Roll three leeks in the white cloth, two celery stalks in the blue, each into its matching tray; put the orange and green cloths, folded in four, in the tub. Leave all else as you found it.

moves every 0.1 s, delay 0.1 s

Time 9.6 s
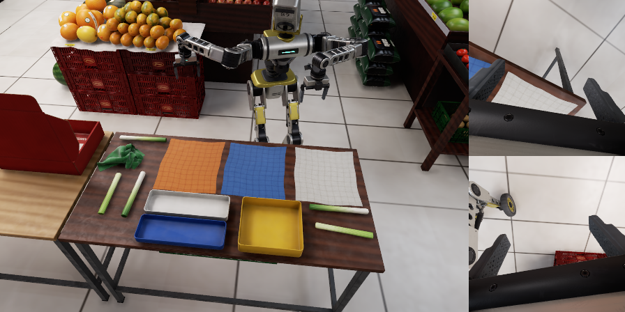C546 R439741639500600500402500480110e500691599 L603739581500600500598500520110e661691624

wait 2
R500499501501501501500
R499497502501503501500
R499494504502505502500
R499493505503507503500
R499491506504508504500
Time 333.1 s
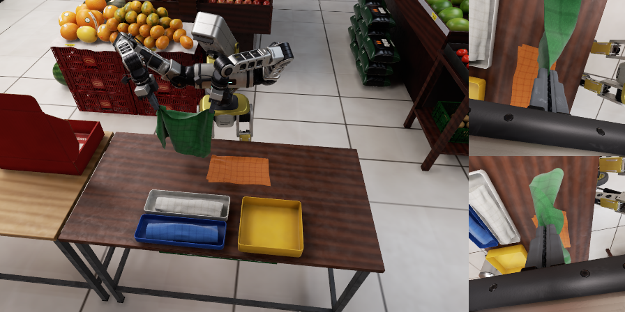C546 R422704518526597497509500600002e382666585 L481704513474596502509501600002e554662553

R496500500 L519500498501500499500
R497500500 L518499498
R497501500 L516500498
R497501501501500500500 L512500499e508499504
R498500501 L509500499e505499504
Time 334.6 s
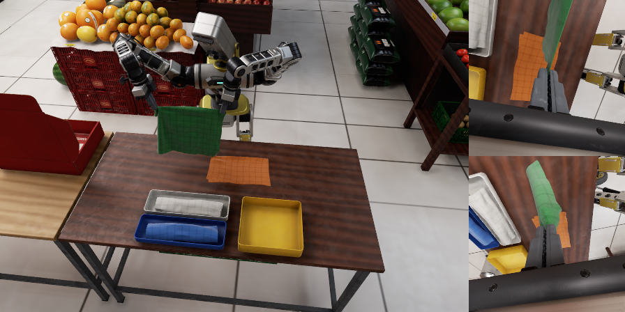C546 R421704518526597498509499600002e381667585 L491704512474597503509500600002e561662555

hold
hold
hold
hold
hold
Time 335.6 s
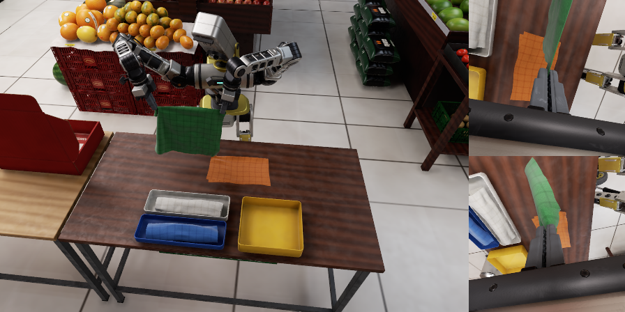C546 R421704518526597498509499600002e381667585 L491704512474597503509500600002e561662555

hold
hold
hold
hold
hold
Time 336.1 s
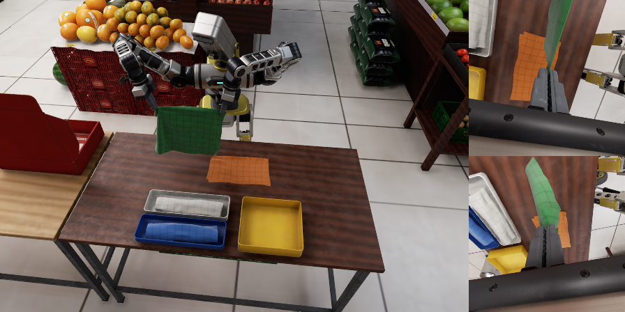C546 R421704518526597498509499600002e381667585 L491704512474597503509500600002e561662555

hold
hold
hold
hold
hold
hold
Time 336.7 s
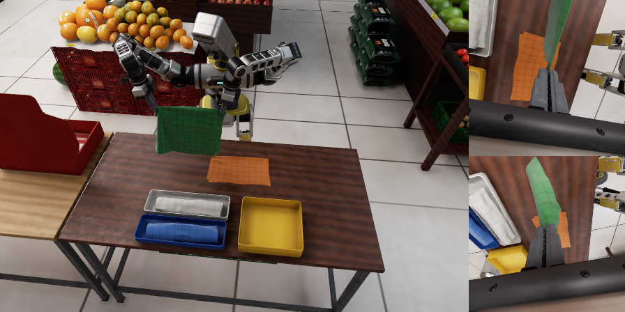C546 R421704518526597498509499600002e381667585 L491704512474597503509500600002e561662555

hold
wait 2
R500500500 L499500500
R501500500499500500500 L497500501
hold
hold
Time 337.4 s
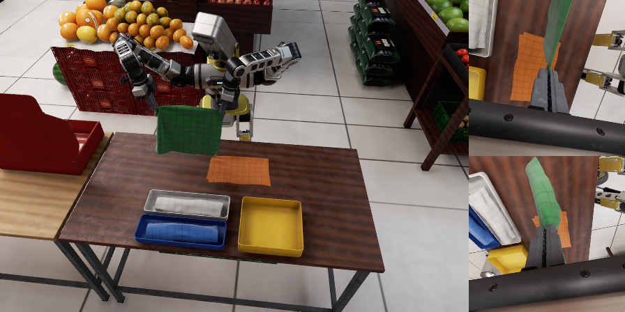C546 R421704518526596497509500600002e381667585 L491704512474597503509500600002e561662555

hold
hold
hold
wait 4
R496500505 L496500505
R492500511 L492500511
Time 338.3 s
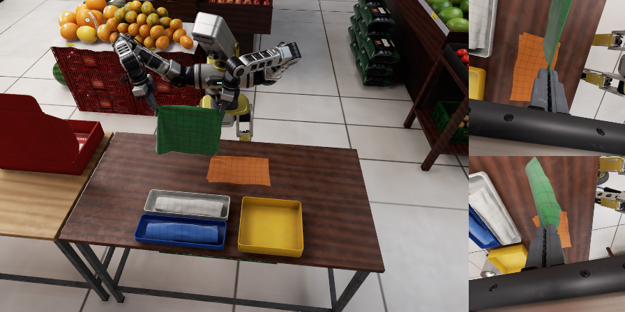C546 R421704519526596497509500600002e381668586 L490704512474597503509500600002e560662555

R487500517 L488500517
R485501520 L485501520
R484502520 L484502520
R484503520501499501500 L484503520
R484504519 L484503519
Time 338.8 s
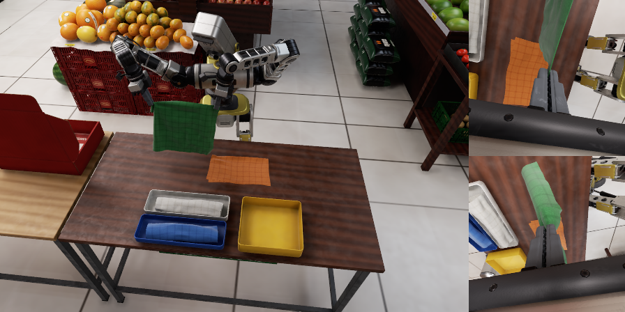C546 R414704527526596497509501600002e375673593 L484705521475597503509500600002e559659557

R483505518 L484504519e492493507
R482506518 L483506518
R482508517e489521513 L482508517
R482510514e492517514 L482510515
R481511513e494514515 L482512513
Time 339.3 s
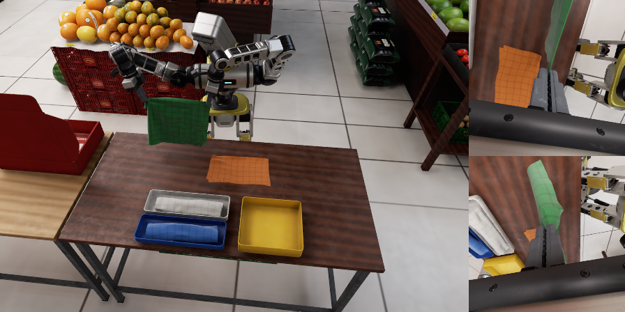C546 R404708538526597498509500600002e367686602 L473708532475597503509500600002e553656560

R481514510e496512514 L481514509
R482516506e497511513 L482516506
R485519501e499506511 L485519501
R488521498e502498509 L488522497
R491523494e503494506 L492523494
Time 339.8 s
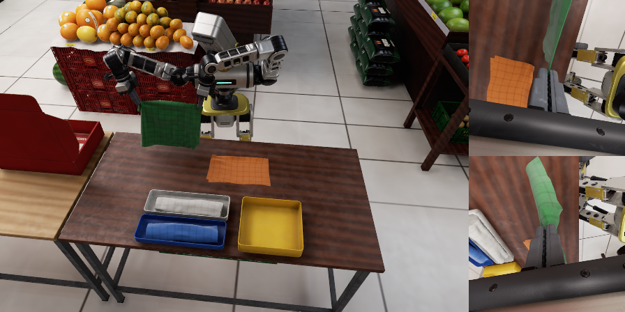C546 R394717541526597498508500600002e366691608 L464717535475597503509499600002e545658557

R494522491 L495522491499500500500
R496519486 L497519485
R497516481 L498516480
R498514478 L498513477
R498512477 L498512477
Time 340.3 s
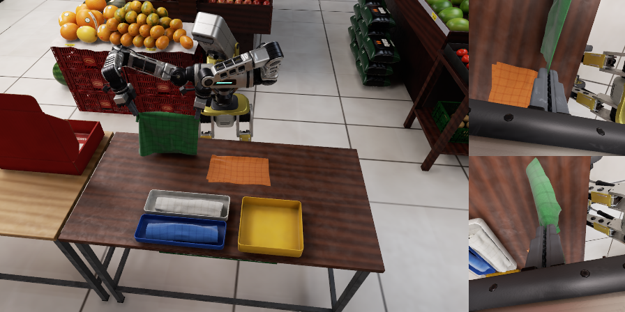C546 R392728534526597498508500600002e365693602 L461728528475597502509500600002e541663551

R497511477 L498511478
R498511477 L499512478
R498512477 L499512477
R498511477 L498512477
R498511477 L498511477e491512492
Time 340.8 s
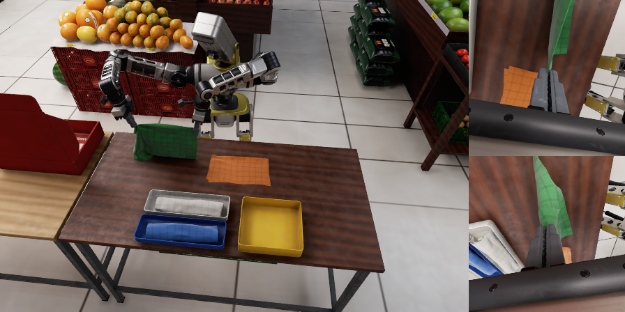C546 R391734521526597499508499600002e366690592 L460734515475597502509500600002e538671545

R498511477 L498511477e491512493
R497511477 L498512478e491514492
R497512477 L498513478
R498513478499500500500 L498512478
R498513478498500500500 L498513478499500500500
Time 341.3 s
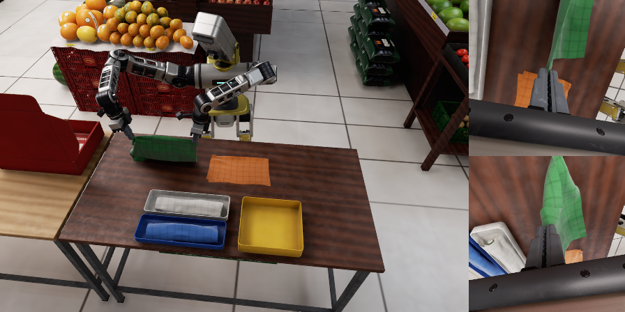C546 R389741509526597498508499600002e370685580 L459741503475597503509500600002e532679541

R498513478497500501500 L499514478497500500500
R498514479497500501500 L498515478496500501500
R498515479497501500500 L498515479496500501500
R498516479496501500500 L498516479497500500500
R498515482496500500500 L498515482497500500500
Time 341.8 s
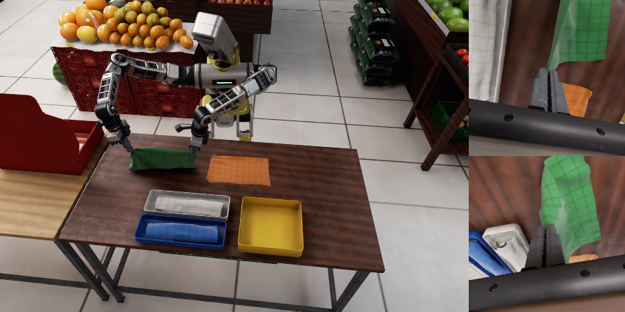C546 R389749497525597494509504600002e374686571 L458749491474596498509505599002e527689537

R498513485497500500500 L499513485497500500500
R499510488498500501500 L499509488
R499507491498500501500 L499507491498499500500e498511497
L500504495
R499501499
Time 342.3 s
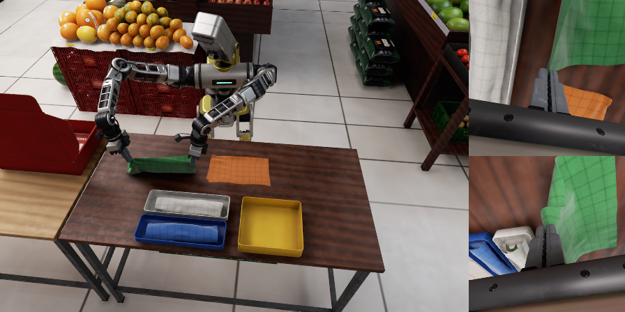C546 R388755490524596490508508599002e375687566 L457755484474596494509508599002e525694536

hold
hold
L500500500
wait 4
R498503497500499500500 L499500503500499500500
R497508493501497501500 L497501505500498500500
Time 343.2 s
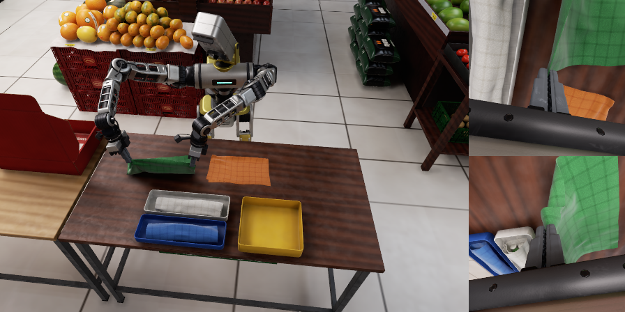C546 R388755489525596489508509599002e375688565 L457755484474596494508509599002e525694536

R498512490501496501500 L496502507500496500500
R498514488501495501500 L495503510500495500500
R497516488501494502500 L495503513500494501500
R497517488501493502500 L494503514500493501500
R496516491501493502500 L495504516500493500500
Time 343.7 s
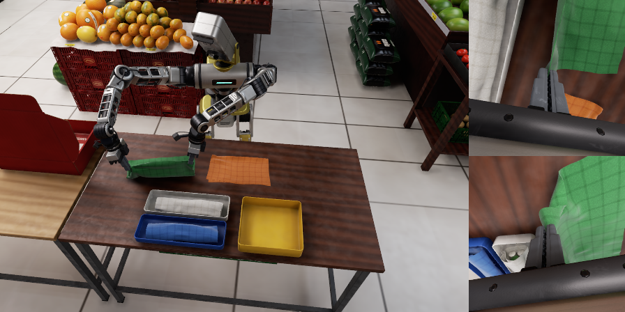C546 R386763484523597494499506600002e379690558 L455756489474596491499509600002e526691536

R496513495500494502500 L494505518500493500500e503493502
R497510501498496502500 L495506519499495500500e503493502
R497508505497498502500 L496506519498498500500e502490504
R497506508497499501500 L497506519497499499500e500489505
R498505510496498501500 L498507519498498500500
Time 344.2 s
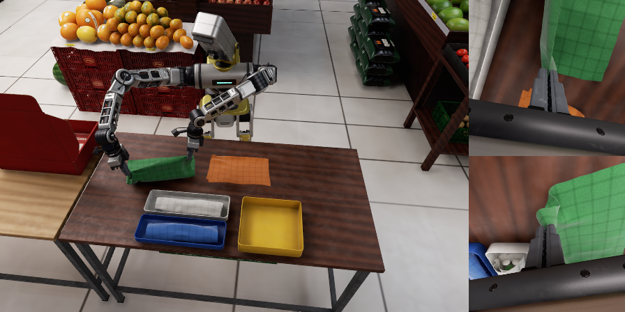C546 R384769483520598494490508599002e380693555 L452759499475596487491511599002e527686538

R499504513496498501500 L499508519498498500500
R499504514497499501500 L499507519498499499500e501495503
R498504515497499501500 L498508519498499499500e500497502
R498504516497499501500 L499509518498498500500e499496502
R499503516496499501500 L499509518497498500500e498497502
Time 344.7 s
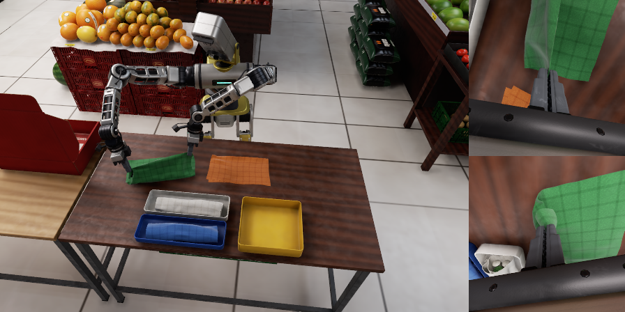C546 R384771492519597487487515598002e373693566 L451764510476595481487516598002e527682541

R499504516496499501500 L498509518497499499500e498500501
R498506515497499501500 L498510517497499499500e497503500
R498507514497499501500 L498512516497499499500e495504500
R498508513495500502500 L497513515496499499500e492504500
R498509513494500502500 L497513514495499498500e490504501
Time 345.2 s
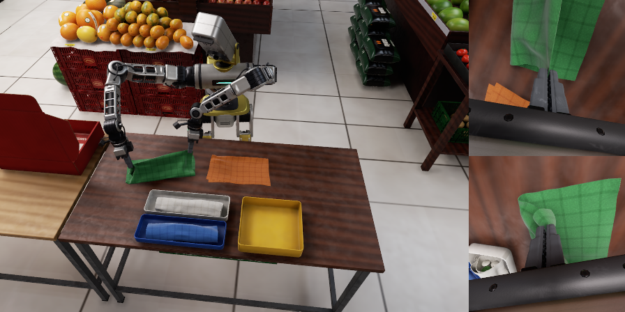C546 R383774499517597481485522597002e368696576 L450770519478594475486522597002e525682541

R498510512494500502500 L498515513495499497500e488507501
R498511511495501502500 L498516511495499497500e488510500
R497511510495501502500 L498515510495500497500e490513498
R498510508496501501500 L498512508496500498500e493514497
R500508505497500501500 L498510506497499499500e495512497
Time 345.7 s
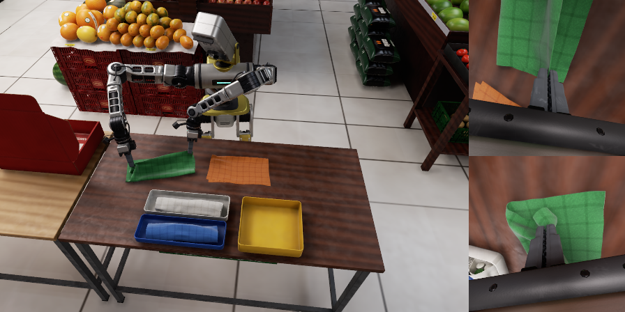C546 R382780505513594470486532594002e362706589 L448778526483592466486532594002e519689540

R500505504498500501500 L499507503498499499500e496508498
R500502503e500497503 L500504502499500499500e497505499
hold
R500501500500500500500
hold
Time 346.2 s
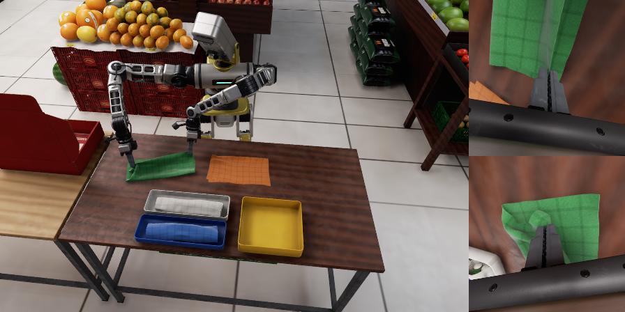C546 R382782506512594468486534593002e362704590 L448780527484592464486534593002e517691540

hold
hold
Re499507502
Re497516507
Re497517507
R500500500e498512505
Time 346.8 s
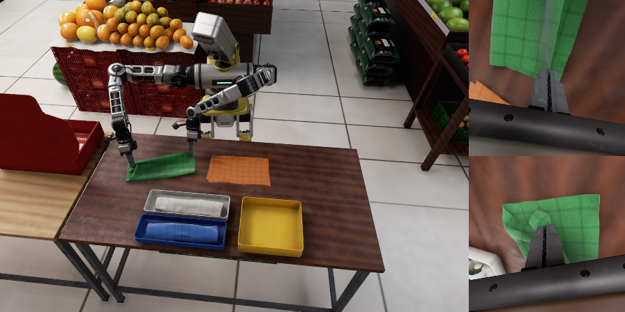C546 R382782506513594468486534593002e362708592 L448780526484592464486534593002e518691540

Re499508503
hold
Re499506501
hold
hold
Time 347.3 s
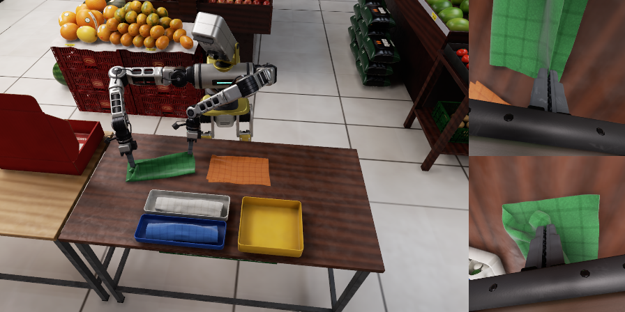C546 R382782506512594468486534593002e361713593 L448780526484592464486534593002e518691540

Re499503501
hold
Re500505501 Le500500499
hold
hold
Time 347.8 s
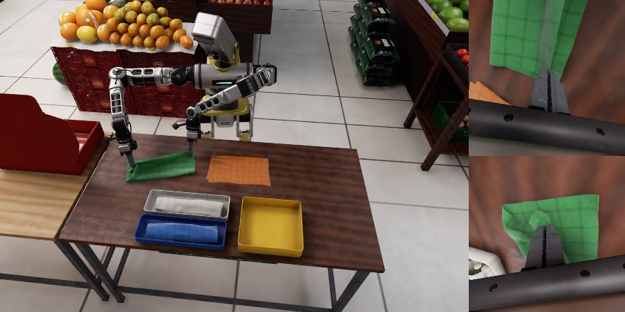C546 R382782507512594468486534593002e361714593 L448780526484592464486534593002e518691540

hold
hold
Re499502501
hold
hold
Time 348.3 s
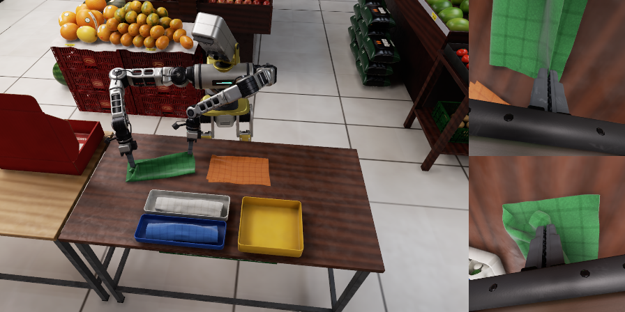C546 R382782507512594468486534593002e361715594 L448780527484592464486534593002e518692540

Re499499500
Re499500500
Re499501500
R500500500e499501500
Re499500500
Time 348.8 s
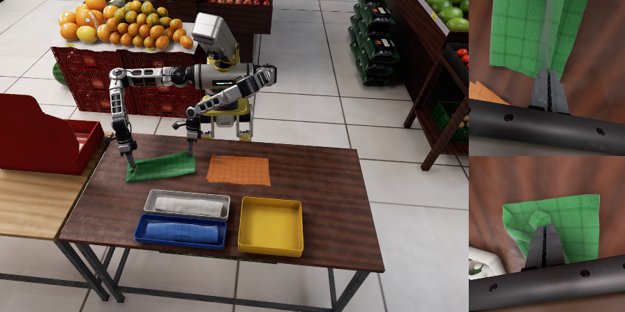C546 R382782507512594468486534593002e361715594 L448780526484592464486534593002e518692540

Re499500500
Re499500500
R500499499501500500500e500502497
R501496498505500501500e501506490
R501493496510500502500e502510482
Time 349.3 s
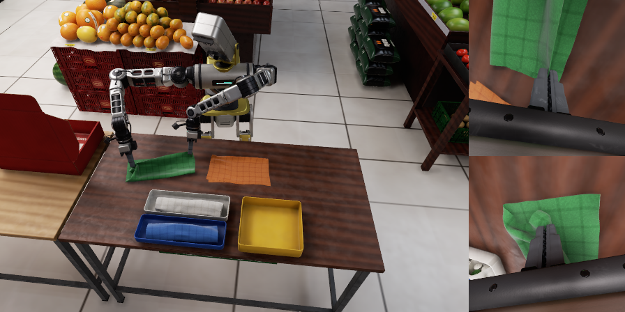C546 R382781506512595471485531594002e361717592 L448780527484592464486534593002e518691540

R501491494514500502500e504495470 Le499498501
R501490494516500503500e507486465 Le499499501
R500487494520500504500
R497484495525500506500
R495483496527500507500
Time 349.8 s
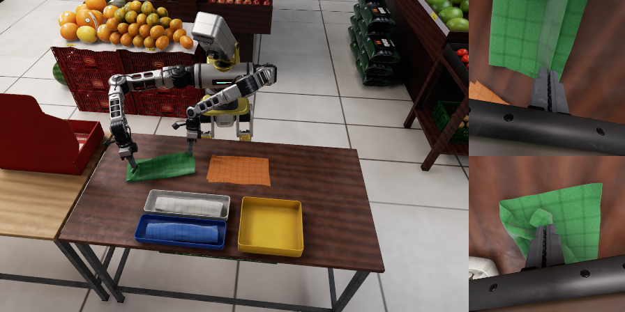C546 R384780504511599493485508598002e364716578 L448780527484592464486534593002e517691540

R494487498524500507500
R498496499519500504500
R500502502517500502500
R501501500516500503500e519495470
R500500500517500503500
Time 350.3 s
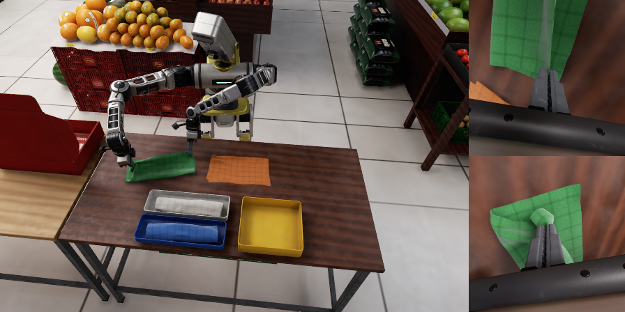C546 R382777504502595531485469594002e374711557 L448780526484592464486534593002e517691540

R500499500517500503500
R500501502516500503500
R500501502514500503500
R500500501512500502500
R500500501509500501500
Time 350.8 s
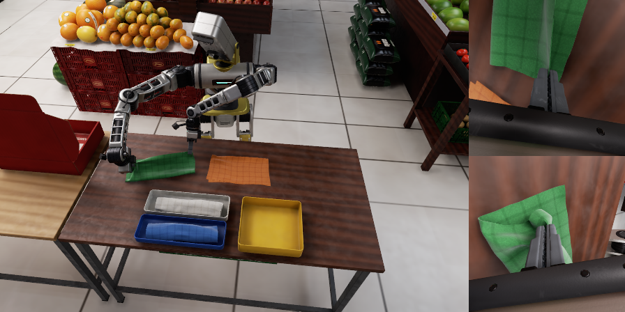C546 R382776504498582557488443581002e386714543 L448780526484592464486534593002e517691540

R500500501506499501500
R500500501503499501500
hold
hold
hold
R499500503 L500500501499500500500e500503499
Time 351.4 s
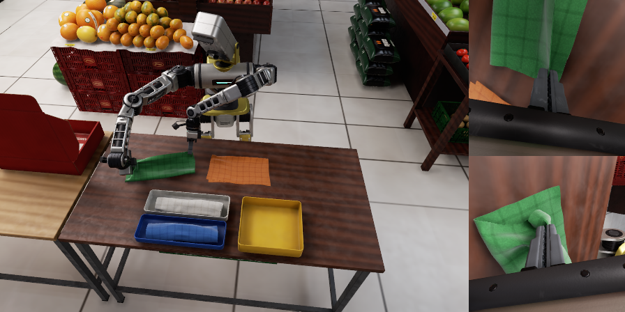C546 R383776505497579562488439578002e389715541 L448780526484592464486534593002e517691540

R498500507501500500500 L499500501e501505498
R498500510 L499501502499500499500e499507498
R498501511502501500500 L499502502498499499500e498508498
R497502511502501500500 L499504503497499498500e495507500
R497504510503500500500 L499506503496500498500e492508501
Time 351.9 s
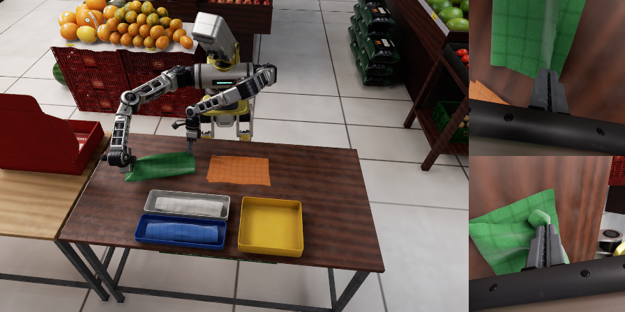C546 R381777510497577563488437577002e385715544 L448781528486591461486537592002e517694539

R498507504 L499508503496500498500e495513498
R500511499 L499508502497499498500e498518496
R501512495499500500500 L499507501498499499500e499517496
R502511494498500500500 L500506500e500512497
R502508493498500500500 L500504500499500500500e502510497
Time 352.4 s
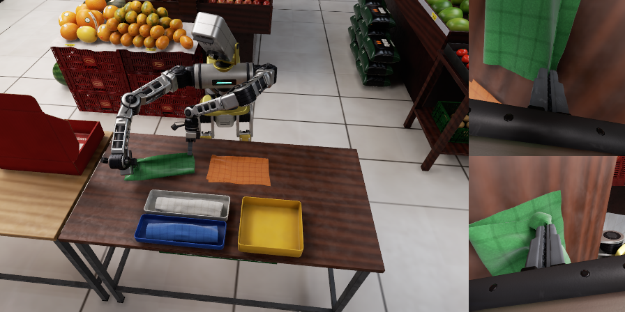C546 R381782509497577564488437576002e386718543 L447785529489589456486542590002e515702537

R502507492498500500500 L500503500e502511497
R501505493 L500502500e501508498
R501503495499500500500 Le502506498
R501501497
hold
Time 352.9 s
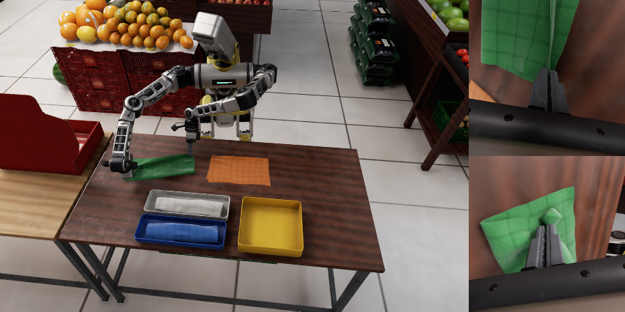C546 R382784506497578562488438578002e389719541 L447786529489589456486542589002e516706536

hold
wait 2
R500500501499500499506 L500500500500500500510e501504499
R499499502497500499510 L500499501500500500509e503506498
R499499502497500499500 Le502509498
R500499502497500499506 L500499502500500500505
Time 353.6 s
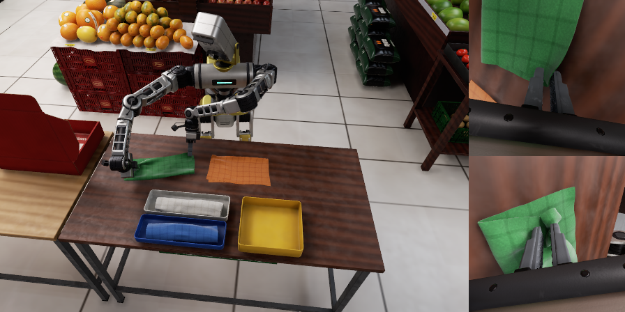C546 R382784507498580559488441580012e386718543 L447786529489589456486542589011e517708535

R500499502497500500500 L500499501e503507498
R499499503497500500500 L500499501e503508498
Le501506499
hold
hold
